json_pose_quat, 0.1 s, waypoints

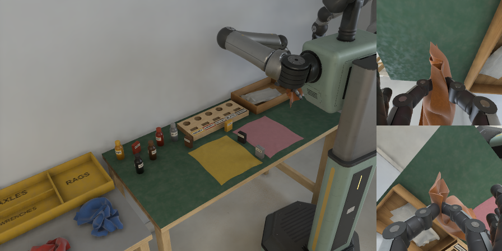R 387 -215 261, 0 -2 -100, -84 54 -1, 0, tips 0 -8 143, 23 78 145, 0 5 148, -23 77 145. L 382 -63 188, 6 -38 -92, 99 15 0, 0, tips 0 12 146, 23 -89 140, 0 -5 147, -23 -78 145. Base. Camera -824 1104 1083, 75 -34 -57, -45 -89 -6
{"right": {"position": [0.387, -0.215, 0.261], "rotation": [0.005, 0.479, -0.878, 0.011], "gripper": 0.000, "thumb": [0.000, -0.008, 0.143], "index": [0.023, 0.078, 0.145], "middle": [0.000, 0.005, 0.148], "ring": [-0.023, 0.077, 0.145]}, "left": {"position": [0.382, -0.063, 0.188], "rotation": [0.149, 0.640, 0.743, -0.127], "gripper": 0.000, "thumb": [0.000, 0.012, 0.146], "index": [0.023, -0.089, 0.140], "middle": [0.000, -0.005, 0.147], "ring": [-0.023, -0.078, 0.145]}, "base": [0.000, 0.000, 0.000]}

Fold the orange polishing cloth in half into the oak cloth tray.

{"right": {"position": [0.390, -0.215, 0.258], "rotation": [0.005, 0.517, -0.856, 0.010], "thumb": [0.000, 0.022, 0.124], "index": [0.023, 0.079, 0.144], "middle": [0.000, -0.042, 0.106], "ring": [-0.023, 0.078, 0.145]}, "left": {"position": [0.382, -0.060, 0.193], "rotation": [0.129, 0.644, 0.746, -0.110], "thumb": [0.000, -0.022, 0.123], "index": [0.023, -0.090, 0.140], "middle": [0.000, 0.042, 0.106]}, "base": [0.000, -0.001, -0.001]}
